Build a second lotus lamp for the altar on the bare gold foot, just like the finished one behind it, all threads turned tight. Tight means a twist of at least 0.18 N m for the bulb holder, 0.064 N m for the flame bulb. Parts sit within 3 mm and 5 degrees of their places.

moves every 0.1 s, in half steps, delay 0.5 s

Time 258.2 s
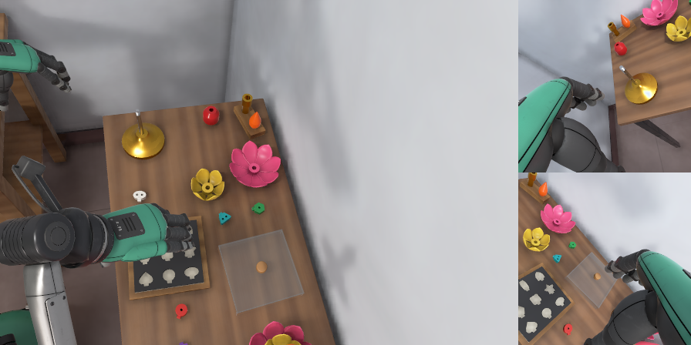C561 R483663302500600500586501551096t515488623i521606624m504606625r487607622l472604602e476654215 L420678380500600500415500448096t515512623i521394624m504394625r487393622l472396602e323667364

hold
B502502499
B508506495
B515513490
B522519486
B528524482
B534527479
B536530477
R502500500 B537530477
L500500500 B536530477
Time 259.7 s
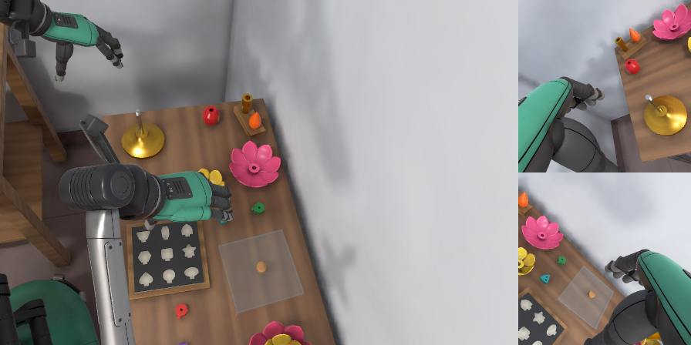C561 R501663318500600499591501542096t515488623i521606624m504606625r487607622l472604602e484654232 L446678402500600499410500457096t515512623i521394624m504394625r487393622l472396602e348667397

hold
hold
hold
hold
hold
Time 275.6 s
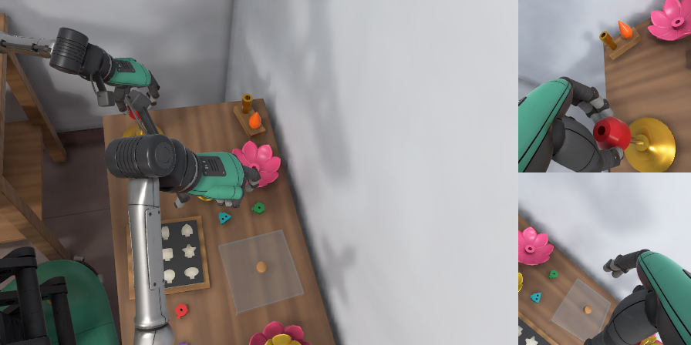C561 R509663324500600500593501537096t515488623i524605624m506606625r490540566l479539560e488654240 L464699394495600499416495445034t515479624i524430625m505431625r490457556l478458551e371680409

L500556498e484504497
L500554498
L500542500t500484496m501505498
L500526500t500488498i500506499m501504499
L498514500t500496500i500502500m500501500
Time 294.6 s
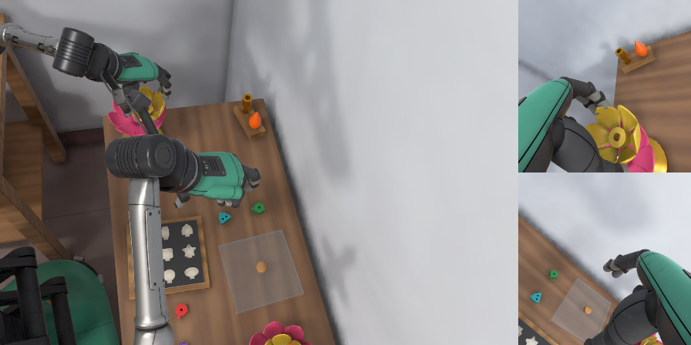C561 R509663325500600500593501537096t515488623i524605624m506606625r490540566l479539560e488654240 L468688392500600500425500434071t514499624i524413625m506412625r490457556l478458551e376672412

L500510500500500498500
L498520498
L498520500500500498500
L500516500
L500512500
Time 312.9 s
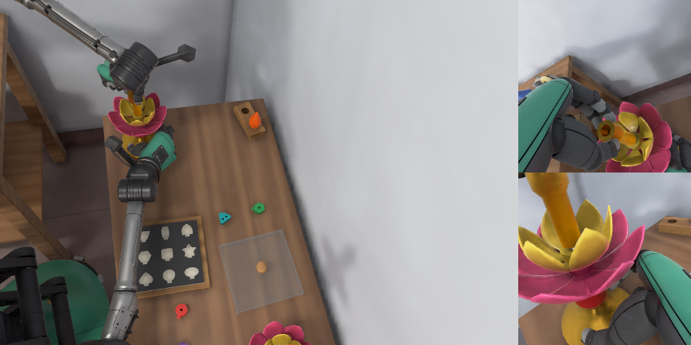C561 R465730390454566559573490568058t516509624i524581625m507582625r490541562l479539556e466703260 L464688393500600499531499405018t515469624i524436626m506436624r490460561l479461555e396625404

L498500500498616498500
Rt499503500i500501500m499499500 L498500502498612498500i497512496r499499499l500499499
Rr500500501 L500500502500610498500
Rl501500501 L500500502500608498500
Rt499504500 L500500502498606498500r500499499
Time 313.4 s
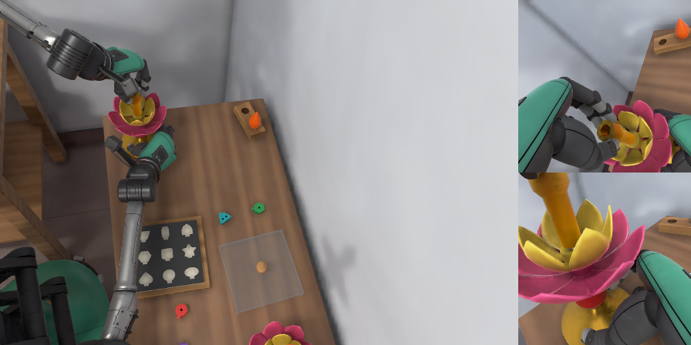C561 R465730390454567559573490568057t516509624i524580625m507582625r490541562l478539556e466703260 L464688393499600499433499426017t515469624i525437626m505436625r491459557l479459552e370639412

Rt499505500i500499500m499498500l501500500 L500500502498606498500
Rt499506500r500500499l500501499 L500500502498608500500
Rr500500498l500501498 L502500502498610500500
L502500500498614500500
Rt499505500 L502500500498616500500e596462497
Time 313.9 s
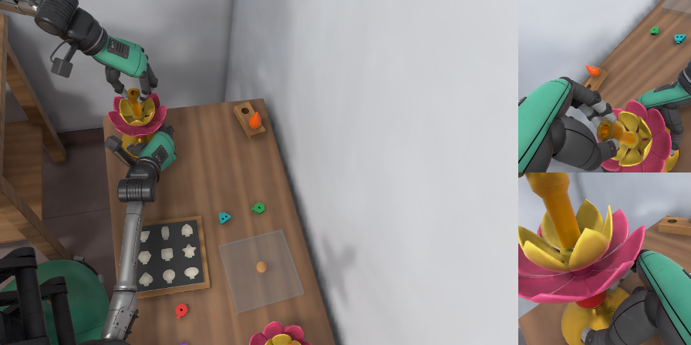C561 R465730390454567559573490568058t517509624i524581625m507582625r490541562l479539557e466703260 L464688393499600500401499515017t515469624i525437626m505436625r490458556l478458551e358650411

Rt498504500 L502498498498598498500t501490497i498507498m501504499
Ri500501500l500500501 L502498498500554498500t500498500i500501500m500501500
Rm499499500r500500501 L500498498500500500500t499500500i500499500m500499500
L500500500502442502500t499500500i500498500m500497500
Rt498505500i500499500m499498500 L500500502502402500500t500500499i500497500m500496500
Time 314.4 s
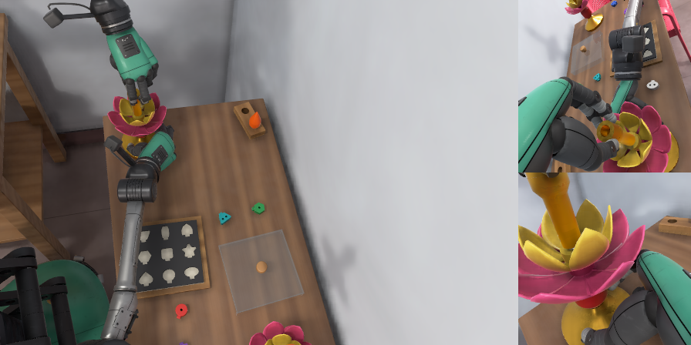C561 R465730390454567559573490568057t517509624i524580625m507582625r490541561l479540555e466703260 L464688394500600500460500592017t514469624i525438626m505437624r490458556l478458551e375643412

Rt498506500 L498500502500386500500t501501499i500497500m500496500e405530499
Rm499497500r500500499l501500499 L498500500500386498500t502505499i500492499m500493500r500501502l500501501
Rr500501498 L500500498500390498500t501505500m500495500r500501504l501503503
Rt498505500m499498500 L502500500500394498500i499496500m501498501l501502505
Rt498504500 L504498501500394498500i499499500r500501506
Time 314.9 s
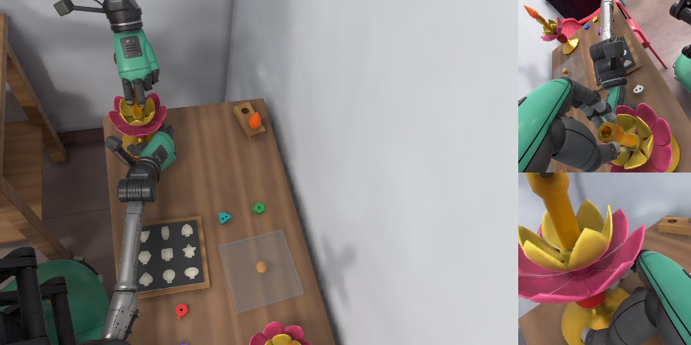C561 R465730390454566559573490568057t517509624i524581625m507582625r490541562l478540556e466703260 L464688393500600500448500585023t513473625i525436626m505435625r490458556l478458551e372644413

Rt498503500i500501500r500500501l500500501 L502498500500394498500m501500500l500500502
Rr500499502 L502500500502394498500r500501505l500500502
L502500502502392500500r500500502e552454502
Rt498504500 L504498503502388500500r500500502l500500502
Rt498506500i500499500m499497500 L504498503502386500500l500500502
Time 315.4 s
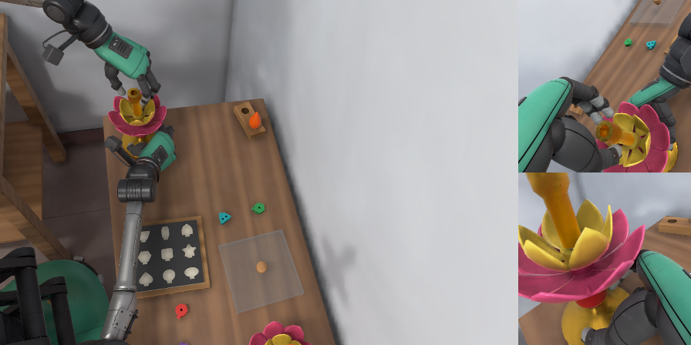C561 R465730390454566559573490568057t517510625i524580625m507583625r490542560l479540555e466703260 L464688393499600499400499503034t515478624i524428626m506429625r490459561l479461556e358650411

Rr500501499l500500499 L502500500502386500500e608430483
Rr500501498 L502498502504384501500t500499500i500501500m500501500
Rl500500498 L502498502504384501500t500496500i500505500m500504500
Rt498505500 L502500500502386502500e599470465
Rt498504500l501500500 L502500502500386502500t500496500i500505500m500504500e586466459
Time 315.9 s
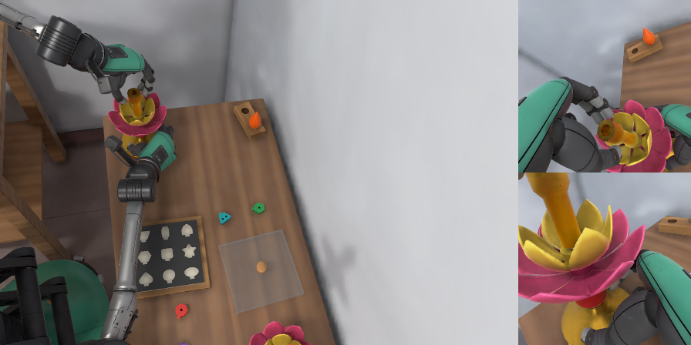C561 R465730390454567559573490568057t517510625i524581625m507583625r490541562l478540556e466703260 L464688393500600498443498418034t515478624i524428625m507429625r490460566l478461558e372639412

Rm499498500 L502500502502388502500t500497500i500505500m500504500e570458455
Ri500501500r500500501 L502498502502422502500t500497500i500505500m500504500
Rl500500501 Lt500497500i500505500m500504500
Rm499498500 L498500502500494500500t500496500i500500499m499500500
Rt498506500i500499500m499497500 Lt500499500i500502500m500501500
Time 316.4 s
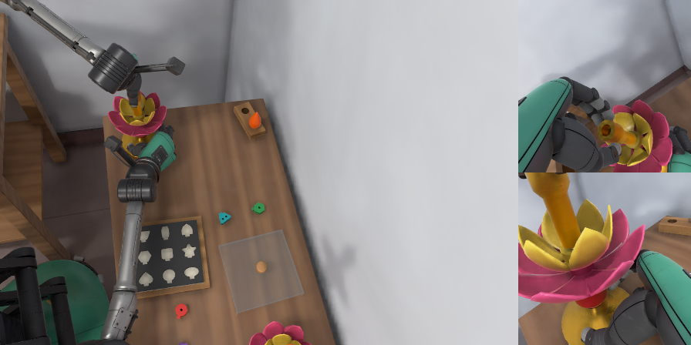C561 R465730390454566559573490568057t517510625i524580625m507583625r490542560l478540554e466703260 L464688393501600498542498409026t515474624i524433625m507433625r490460566l478461559e398628404

Rt499508500i500498500r500500499l500500499 L500500500t501493498i499505498m500504498r500500499l501500499
Rm499496500r500500498l500501498 L500500500500504502500t501486496i498509498m500507497r500500497l501500497
Rt498507499 L502502500500538500500t501484495i498510497m499508497e483492503
Rt498505499i500501500m499497500 L502502500500582500500r500500497l501500497
Rt498504500m499498500 L500500500498608500500t501485495i499510497m500508497r500500497l501500498e431500527
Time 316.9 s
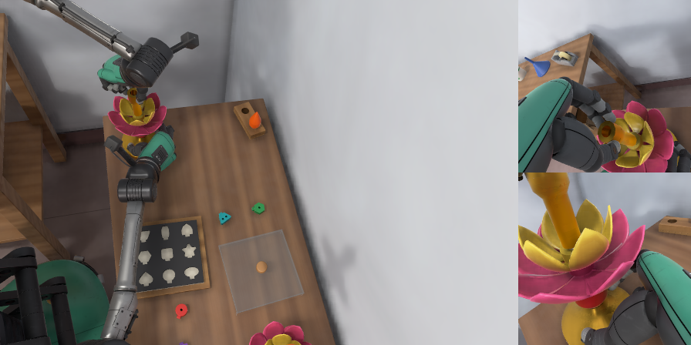C561 R465730390454566559573490568057t517510625i524581625m507582625r490542561l479540555e466703260 L464688393501600499571499429021t515472625i524436625m506435626r490460566l478461559e404625400

Rt498503500i500502500r500500501l501499501 L498500500498614500500r500500497l500500498
Rt498502500r500499502l501499502 L498502498500616500500r500500497l500500498
Rm499499500r500499503l500499503 L500502498500616498500e396564540
Rt498503500m499498500 L500500498498616498500t500485496r500499497l500499498e389590537
Rt498505500i500499500l500500501 L498500500498614500500
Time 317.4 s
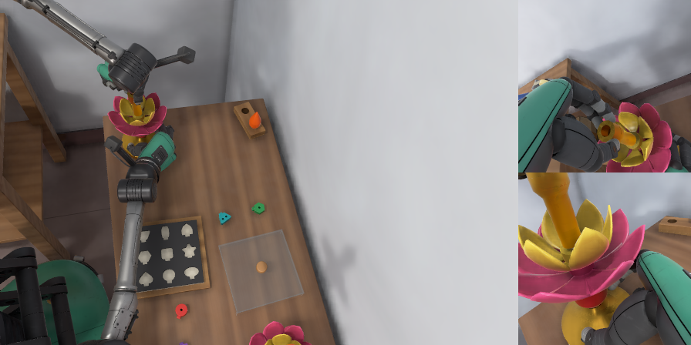C561 R465730390455566559573490568057t517510624i524580625m507583625r490542559l478541553e466703260 L464688393500600499529499404018t516470624i524437625m506436625r490460562l479461555e396624403

Rt498507500m499497501r499500499l501500499 L498500502500612500500
Rt498508500i500498500r499501498 L498500500500612498500r499499499l500499499
Rt498507500m499497500r500501497l500501498 L498500500498610498500
Rt498505500i500500499m499498500 L500500502496606497500
Rt498504500i500501500r500500499 L500502502496606499500r500499499l500499499
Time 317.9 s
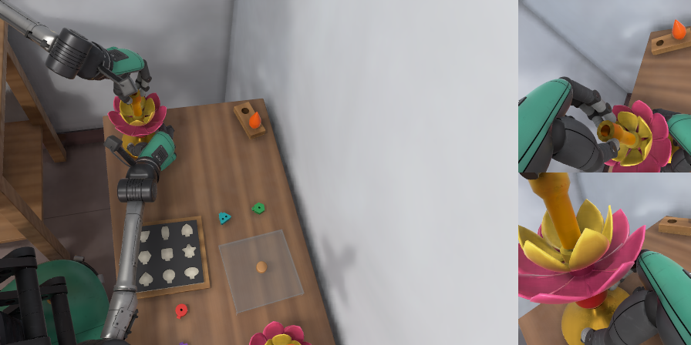C561 R465730390454567559573490568057t517509624i524581625m507582624r490541562l478540556e466703260 L464688393499600499432499427018t515469624i524437625m506436625r491459558l479460552e370641412

Rt498503500i500502500m499499500r500500501l501499501 L500500502498606500500
Rr500499502l501499502 L500500502498606500500e540474502
Rt498504500m499498500 L502500502498610500500
Rt498506500i500499500r500500501 L502500502498614500500
Rt498507499i500498500m499497500r500501499l500500499 L502500500498616500500e596464497
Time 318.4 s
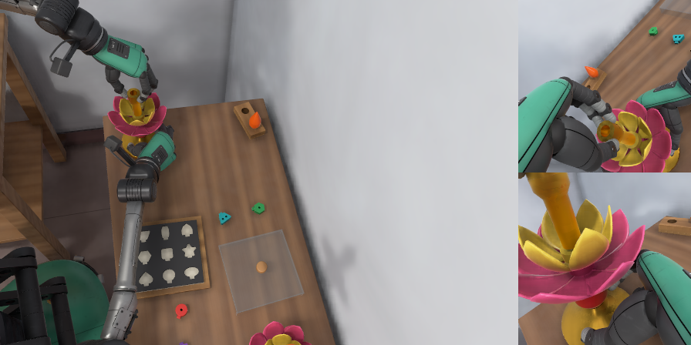C561 R465730390454566559573490568057t517510625i524580625m507582625r490542559l478541554e466703260 L464688393499600500401499517018t515470624i524438625m506436625r490458557l478459551e358650412

Rr500501498l500501498 L502500498498598500500t501491497i499506498m500505498
L502500498498554500500t500498500i500501500m500501500
Rt498505500i500501500m499498500 L500500498500498500500t499500500i500499500m500499500
Rt498504500 L500500500502440500500t499500500i500498500m500497500e445506503
Rt498503500i500502500m499499500r500500501l500499501 L500500502502402500500t500500499i500497500m500497500
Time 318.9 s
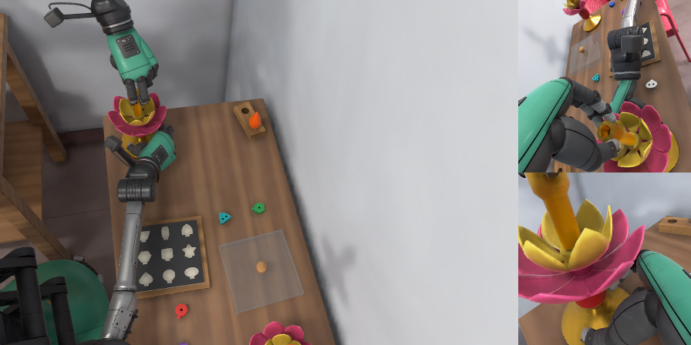C561 R465730390454566559573490568057t517510625i524580625m507582625r490541561l479540556e466703260 L464688394500600500462500592018t515470624i524438625m506436625r490458556l478458551e375642412

Rr500499502l500499502 L500500502500388500500t501501499i500496500m500497500
Rt498502500 L500500502500386498500t501505500i500492500m500495500r500501502l500501502
Rr500499502l501500502 L500500500500390498500t501506500r500501504l500501503
L502500498500392498500t500504500i499496500l501502506
Rt498503500 L502500500500394498500t500501500r500501506l500501504
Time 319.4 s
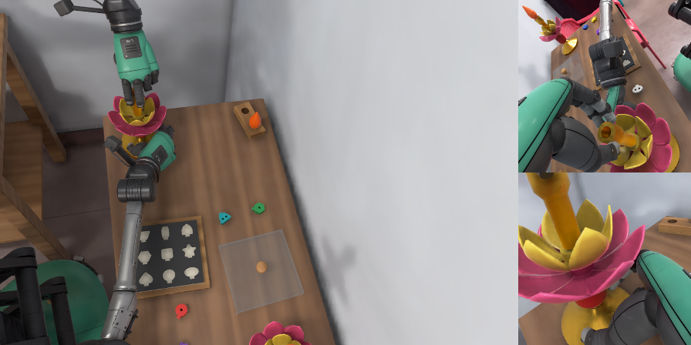C561 R465730390454566559573490568057t517510624i524580625m507583625r490542560l479541554e466703260 L464688393499600500449499586023t514473624i525436625m507434625r490458556l478458551e372643412

Rt498504500m499498500 L502498500502394498500l500500503
Ri500499500l500500499 L502498502502394498500r500500504l500500502e524472500
Rr500501499 L504500501502392498500r500500502
L504498503502388498500r500500502
L504500501502386500500l501500501e596426493
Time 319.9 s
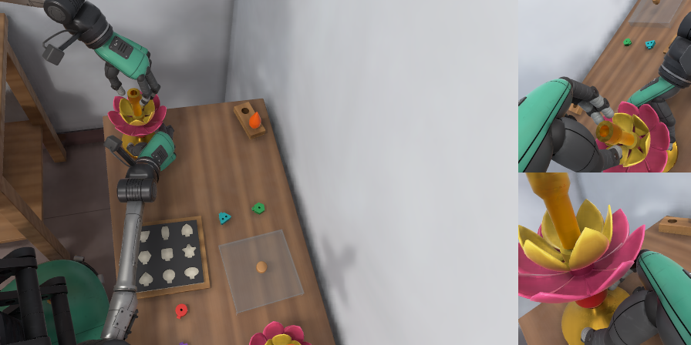C561 R465730390454566559573490568057t517510624i524581625m507583625r490540562l479540557e466703260 L464688393499600499400499504034t515478624i524428625m507429625r490459561l478460556e358651411

Rt498503500i500501500 L504500501502386500500
L502498502504384501500t500499500i500502500m500501500l501501501
L502500502502384502500t500496500i500505500m500504500l500501501e608456469
Rt498504500 L502500500502386502500i500505500
Rt498505500i500499500 L502500500502386502500t500496500i500505500m500504500e587472462
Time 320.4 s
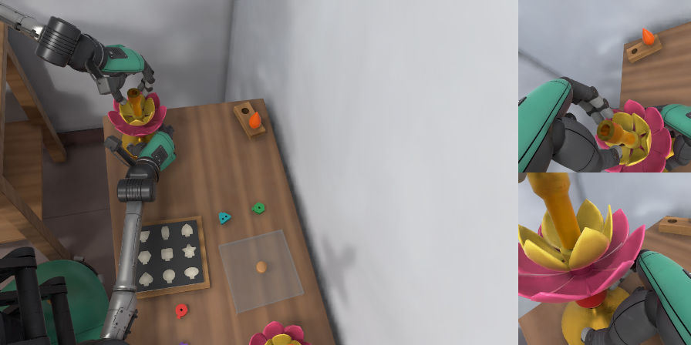C561 R465730390454566559573490568057t517510624i524580625m507583625r491541562l479540556e466703260 L464688393500600498442498418034t515478624i524428625m507429625r490460566l478460558e372639412

Rm499497500 L502500500500388502500t500497500i500505500m500504500e572468459
Rr499500499l500500499 L502498502500422502500t500497500i500505500m500504500
L500498502500468502500t500497500i500500499m500504500e519488485
Rt498504500m499498500 L500500500500494500500t500501500i500502499m499500500
Lt500495499i499504499m500502499r500500499
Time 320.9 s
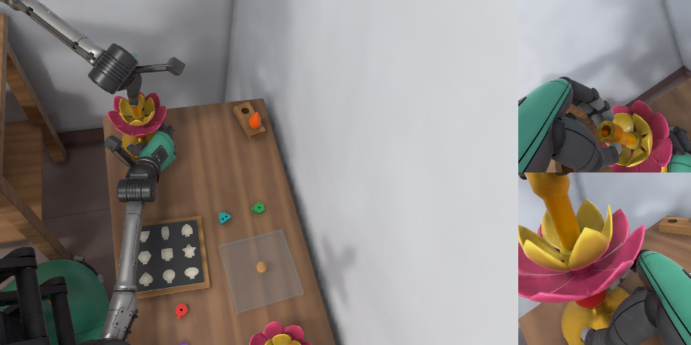C561 R465730390454566559573490568057t517510624i524581625m507583625r491541562l479540556e466703260 L464688393501600499542499409026t515474624i524434625m507433625r490460566l479461559e398628404

Lt501488497i499508499m500505498r500500497l501500498
Rt498503500i500501500r500500501l501500501 Lt501486496i499509498m500507497
Lr500500497l501499497
Lt501486496i499510497m499507497r500500497l501500497
Rt498505500i500499500 L502500502r500500497
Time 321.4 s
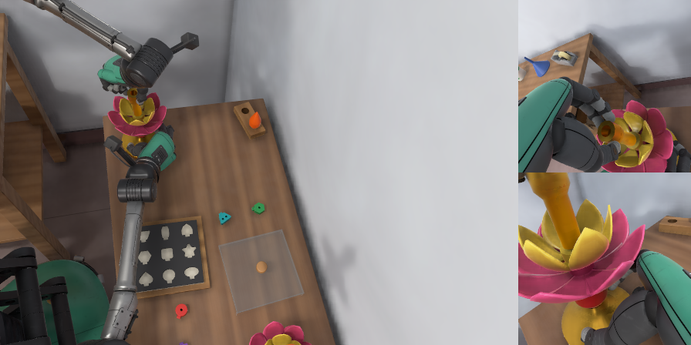C561 R465730390454566559573490568057t517510625i524580625m507583625r490541561l478540555e466703260 L464688393501600499571499429022t515473624i524436625m506435625r490460566l479461559e404624400

Rt498506500m499497500r500500499l500500499 Lt501485496i498510497r500500497l500500498
Lm500507498r500500497l500500498
Rr500501498 Ll500500498
Rt498505500 Lt502484495r500499498l500499498
Rt498504500m499498500 L500500500500518500500
R500512500t498503500i500501500r500500501 L500500500500558500500
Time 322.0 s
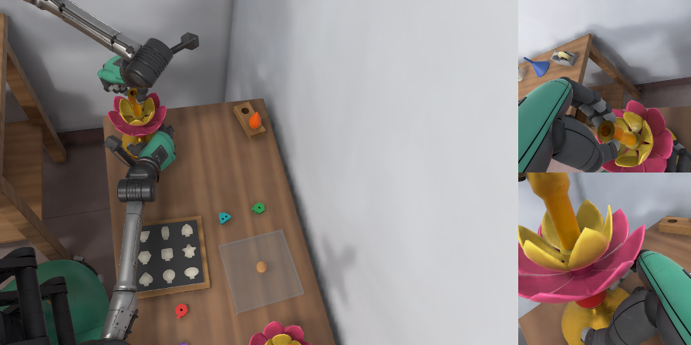C561 R465730390454566559573490568057t517510625i524581625m507583625r490541562l479540556e466703260 L464688393501600499570499429019t515471624i525438625m506437625r490460561l479461555e404624400

L500500500500594500500r499499499l500499499
Rl500500501 L500500500500610500500e426504529
Rt498504499i500499500m499497500 L500502500500614500500
Rt498506499l501500500 L500502500500614500500r500499499l500499499
Rr500500499l501500499 L498500500500612500500
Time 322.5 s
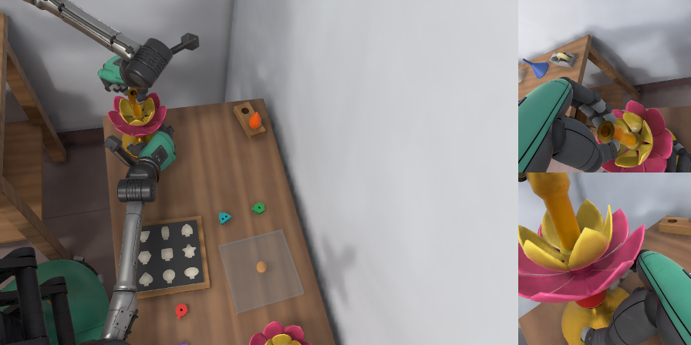C561 R465730390454566559573490568057t517510625i524580625m507583625r490542560l479540555e466703260 L464688393500600499563499422018t515471624i524437625m506437625r491459558l479460552e401624401

Rt498504500 L498502500500612500500e392590531
Rt498503500i500501500m499498500 L498502500500614500500
Rr500500501l500500501 L498502502498614500500
R500512500t497502500m499499501 L500500502498612500500
Ri500501500r500499502l500500502 L500500502498608500500
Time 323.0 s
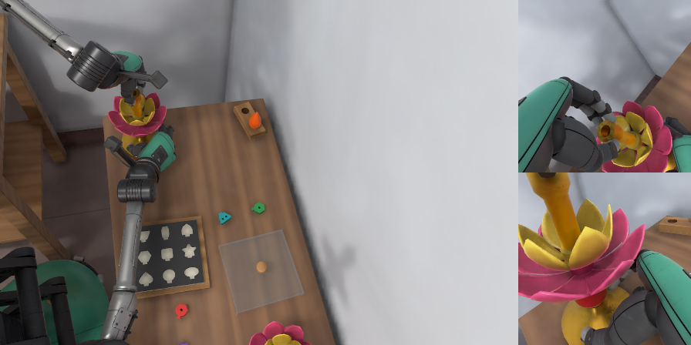C561 R465730390454566559573489568057t518510624i524580625m507583625r490542561l479540555e466703260 L464688393500600499468499405018t515471624i524437626m506437625r490458557l478458551e378632410

Rt497501500r500499502 L500502502498604500500
Ri500501500 L500500502496602499500
Rr500500502l501500501 L500500502496604501500
L500500502498608502500
Rt497502500 L502500502498610502500e572462504
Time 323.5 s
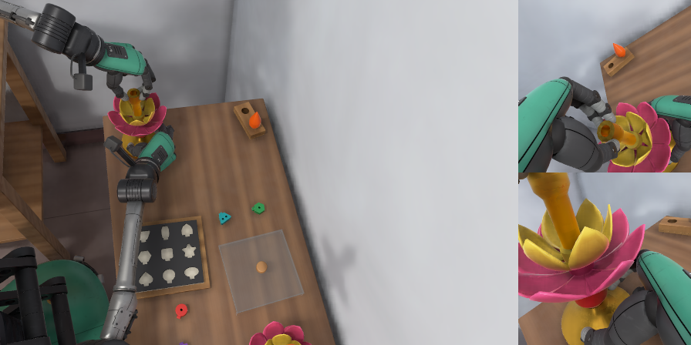C561 R465730390454566559573489568057t518510624i524581625m508583625r490541561l479540556e466703260 L464688393500600501402500478018t515470624i524437626m506437625r490458556l478458551e358650411

R500512500 L502500502498612502500t501485496i498511497r500499499
Rt497503500m499499500r500500499 L502500500498608500500t500488497i499509498m500506498e596462495
L502500498498572500500t500495499i499503499m500502499r500499500
Ri500499500l500500499 L502500500500524500500t500499500i500499500m500499500r500501501
Rt498504500m499498500r500500499 L500500500500464502500t500500499i500498500m500498500
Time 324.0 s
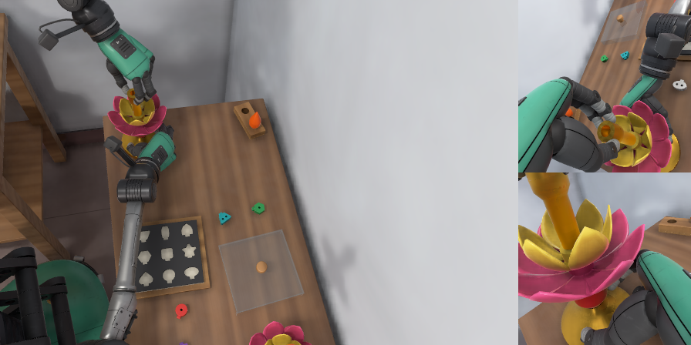C561 R465730390455566560573489567058t518509624i524581625m508582625r490541564l479540557e466703260 L464688394500600501426500567018t515470624i524437626m506437625r490458556l478458551e367646413

Rt498505500r500500498l500500498 L500500500500416502500t500501499i500498500m500497500
L500502502500392500500t500501500i500497500m500497500
Rt497504500 L500500502500388498500t500504500i500494500m500495500r500500501l500500501
Rt497503500 L500500500500390498500t500505500i500494499m500495500r500501502l500502504
Rt497502500m499498500 L502500500500394498500t500503500i500495500r500501506l500501503
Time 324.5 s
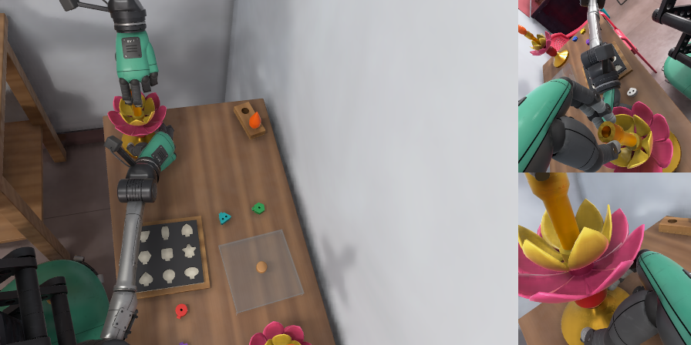C561 R465730390454566559573490568057t518510624i524581625m508582625r490541563l479540557e466703260 L464688394501600500475500597021t515473625i524437626m506436625r490458556l478458551e377642412

Ri500501500r500500501l500500501 L502500500500396500500i500498500r500501504l501502505
L502498500500398500500r500500503l500500503
L502500500502396498500r500500502l500500503e518480501
Rt497503500i500499500 L502500500502390498500r500500502l500500502
Rt497505500m498497500 L502498502502388498500r500500502e571438499
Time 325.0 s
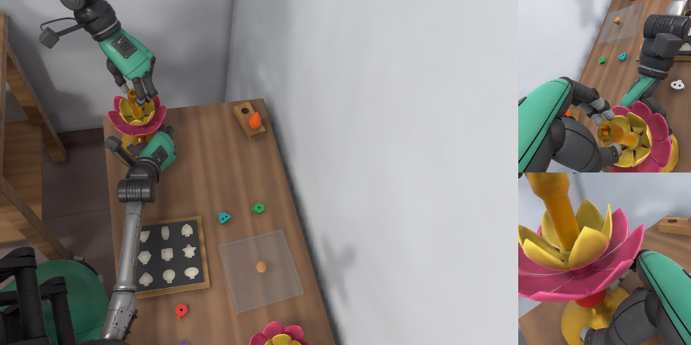C561 R465730390454566559573490568057t518510624i524581625m508583625r490540561l479540555e466703260 L464689394500600500407500536032t515477624i524430625m506430625r490459558l478459553e359650412

Rt498506500i500498500r500501498l500500499 L504500503502386500500r500500502
Ri500499500 L503498505502386500500r500500502l501500501
Rt497504500m499497500l501500498 L502500502502388502500
Rt497503500i500501500l501500499 L502500502502388502500t500496500i500506500m500505500l501501501e610448469
Rt497502500m499498501r500500501l501500500 L502500500502386502500l500501501
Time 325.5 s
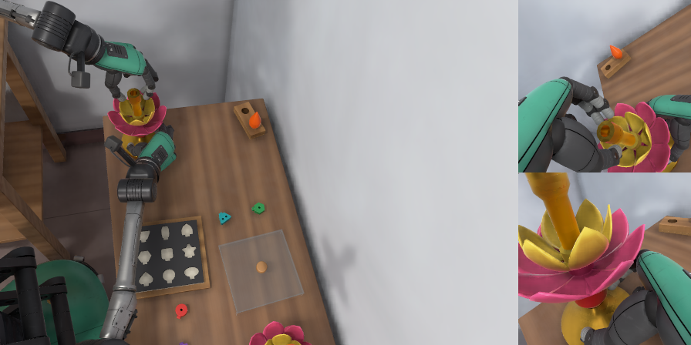C561 R465730390454566559573490568057t518510624i524581625m508583625r490540562l478540556e466702260 L464688393500600498417499445034t515477624i524429626m506429625r490459563l478460558e366644412

Rl500500501 L502500500502386502500t500496500i500506500m500505500e591468462
Ri500501500m499499500r500499502l500500502 L502500500500388502500t500497500i500506500m500505500e577470460
Rm499499500 L500498502500412502500t500497500i500506500m500505500e554474466
Rt497504500m499498500 L500500500500456502500t500497501i500501500m500500499
Rt498506500i500499500r499500499l500500499 L500500500500488502500t500501500i499503499m500501499
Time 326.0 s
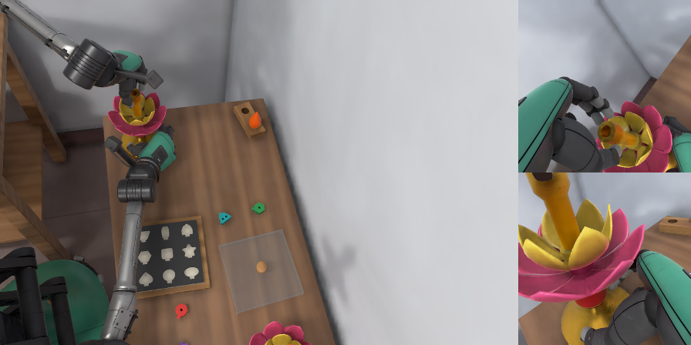C561 R465730390454566559573490568057t518510625i524580625m508583625r490541560l479540555e466703260 L464688393501600499504499400029t515476624i524432626m506431625r490459566l479461559e392630407

Rt498507500i500498500m499497500r499501498l500500498 Lt501495498i499505498m500505498l500500499
Rr500501497 Lt501488496i498509497m500508497r500500497l501500497
Rl500501498 L500500500500526500500t501484495i498511497m500509497
Rt497505499r500501498 L500500498500568500500r500500497l501499497
Rt497504499i500501500m498498500 L498500498500600500500r500500497l501500497e437498524
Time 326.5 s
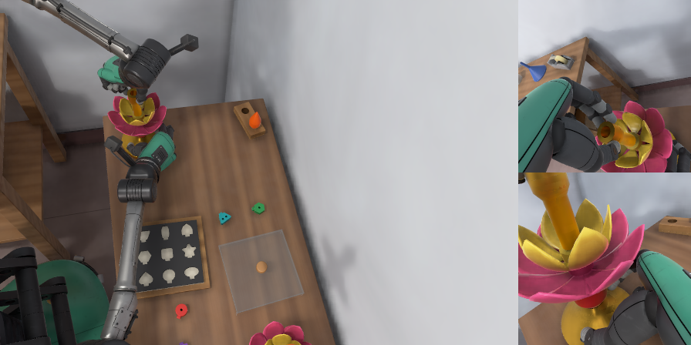C561 R465730390454566559573490568057t518510625i524581625m508582625r491540562l479540557e466703260 L464688393501600499569499427021t515472625i525437626m506434625r490459566l479461560e403625400

Rt497503500r500500501l501500501 L498500498500612500500l500500498
Rt497503500i500502500r500499502l501499502 L498500500500616500500r500500497l500500498e405522533
Rt497502500m499499501r500499503 L498500498500616500500t500486496r500500497l500500498e394554540
Rl500499502 L498500498500616500500
Rt497503500r500500502 L498500500500614500500r499499498l500499498
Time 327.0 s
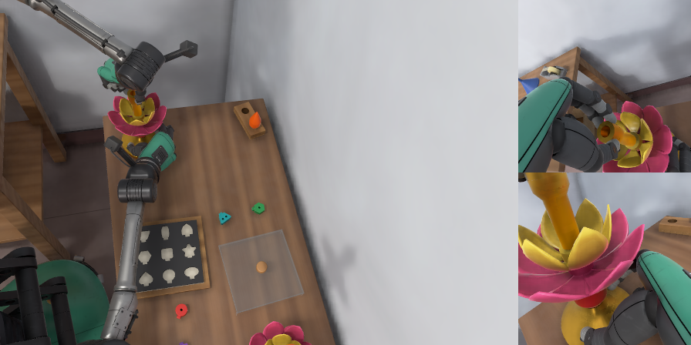C561 R465730390454566559573490568056t518510624i524579625m508582625r490542559l478541554e466703260 L464688393500600499543500410018t516470623i525438626m506437625r490460562l479461556e397625403

Rt497504500i500499500m499498500r500500501 L498500500500614500500
Rt497505500r500500499l500500499 L498500500500616500500
Rt497506500 L498500500498614498500r500499499l500499499
Rl501501498 L498500502498608498500
Rt497504500 L498500502498606498500
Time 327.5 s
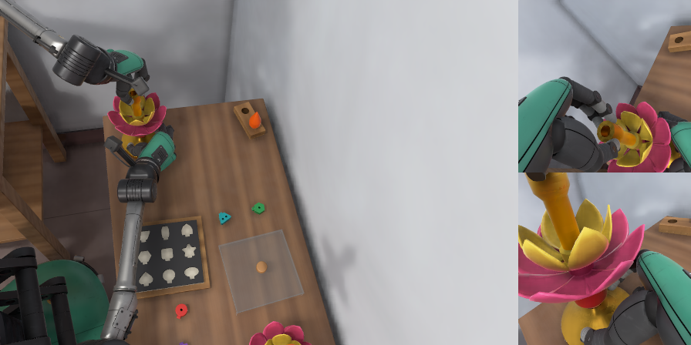C561 R465730390455566559573489568058t518509624i524581625m508582625r490541562l479539556e466703260 L464688393499600500445499417018t516470624i525438626m506437625r491460558l479461553e371639412

L498500502498604500500r500499499l500499499
Rl500500501 L500500502500604500500
Rt497503500 L499500504500608500500
L499500504498614500500e574462504
L502500502498616500500
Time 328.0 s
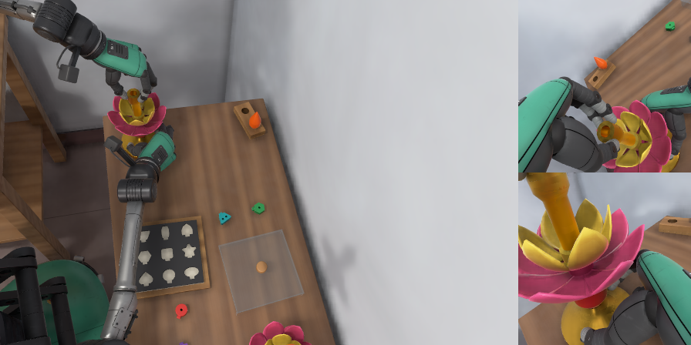C561 R465730390454566559573490568057t518510625i524580625m508582625r490541561l479540555e466703260 L464688393499600500400499502018t515470624i525438626m506436625r490458557l478459551e358651411

L502500500498604500500t500490498i498507498m500506498
Rt497504500 L502498500498562500500t500497499i499502499m500502499
L502500500500512500500t500500499i500499500m500499500
Rt497505500 L500500502502454500500t500500499i500498500m500498500e461504502
Rl500500499 L500500502500410500500t499501500i500498500m500497500
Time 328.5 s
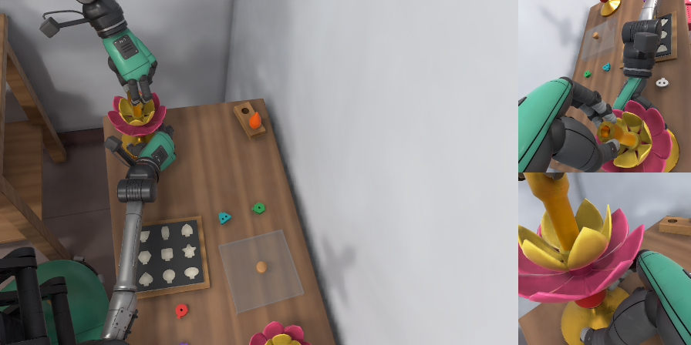C561 R465730390454566559573490568057t518510625i524580625m508582625r490541561l479540556e466703260 L464688394500600500446500584018t515470624i525438626m506437625r490458556l478458550e373643412

L500500500500390500500t500501500i500498500m500497500
L500500500500388498500t500506500i500493499m500494500r500501502l500501501
L500500500500392498500t500505500i500492499r500501504l500501503
L502500500500396498500t500503501i499494500l501502506
L502500500500398498500i499498500r500501506l501501504
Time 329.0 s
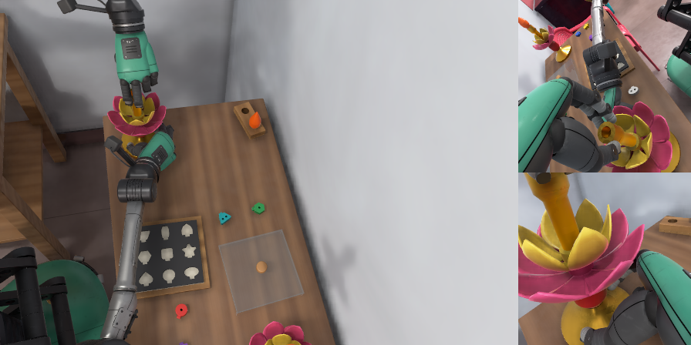C561 R465730390454566559573490568057t518510625i524580625m508582625r490541561l479540556e466703260 L464688394500600501458499591022t515473624i525436626m506435625r490458556l478458550e372643412

L502500502500398498500
L502500502502394500500r500501505l500500502e522478502
Rt497504500 L502500502502390500500r500500502
L504500503502388500500r500500502e575438502
L502502502502386500500l500500502
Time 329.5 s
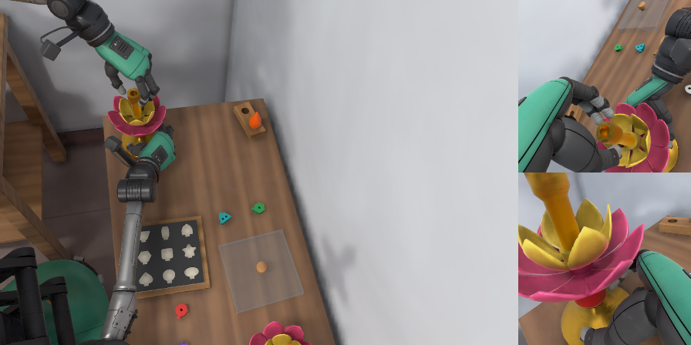C561 R465730390454566559573490568057t518510625i524580625m508583625r490541561l478540555e466703260 L464689393500600500401500516034t515478624i524428625m506429625r490459560l478460555e358651411

L501498504504386501500e608426485
L502500502502386502500t500498500m500501500l501501502
Rt497505499 L502500502502386502500t500494500i500504500m500505500e610450469
Rr500501499 L502502500502388502500
L502500500499388504500t500494500i500504500m500505500e589470462
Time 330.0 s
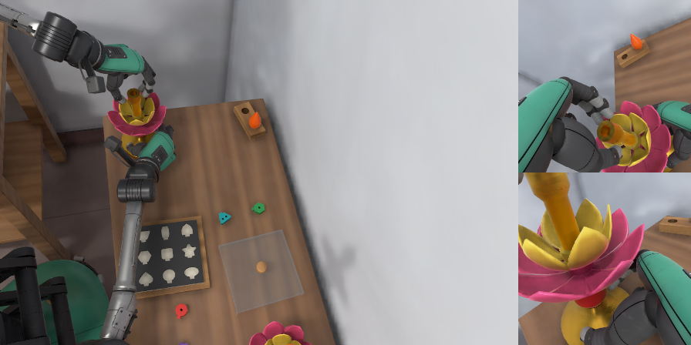C561 R465730390454566559573490568057t518510625i524580625m508583625r490541561l478540555e466703260 L464689393501600498432499427034t515478625i524429625m506429625r490460565l478460557e371640412

Rt497504500 L500500500499388504500t500495500i500504500m500505500e578468458
Rt497503500m498498500 L500498500502420502500t500500499i500504500m500505500e550474468
Rt497502500i500501500r500499501l501500501 L500500500502464502500t501500499i500504500m500499500
Rm498499501r500499502 L500500502i500504500m500500499
Rl500500502 Lt501493499i500501500m500504499
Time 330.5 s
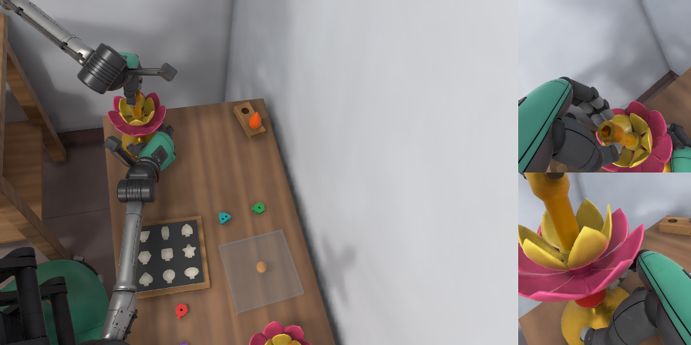C561 R465730390454566559573489568057t518510624i524580625m508583625r490541561l478540555e466703260 L464689393502600500528499404025t515473625i524432625m506434625r490460566l479461560e397629405

Rr500500502 L502500500498502500500t501487497i499502499m500506498r500500497l500500498
L502502500498532500500t501489498i499501499m500505499
Rm499499500 L500502500498576502500t500489498i499503499m500506498r500500497l501500497
L500502500500604500500t500489497i500505498r500500497l501499497e435502526
L500502500500610500500t500487496i500506498m499508497r500500497
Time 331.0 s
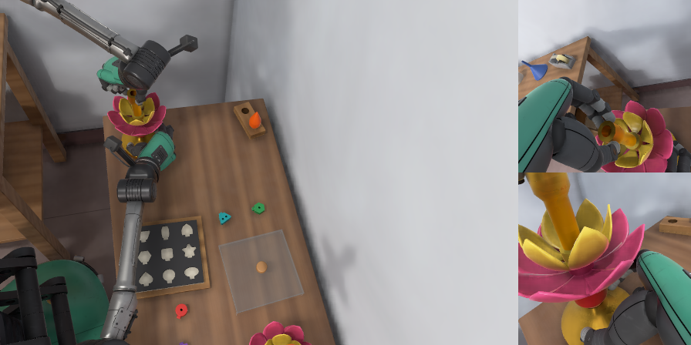C561 R465730390454566559573489568057t518510624i524581625m507582625r490541562l479540556e466703260 L464688393501600500568500427022t515473624i524436626m506435625r490460566l479461560e403625401

L500502500500612500500t500485496i499507498r500500497l500500498
Rt497503500 L500502500500612500500t500484495m499509496r500500497l500500498
Rm499498500 L498502502498612500500l500500498
Rr500500499 L498502502498610500500i499507498m500510496r500499497l500499498
Rt497504500i500499500l501500499 L500502502500610498500t499485495l500499498
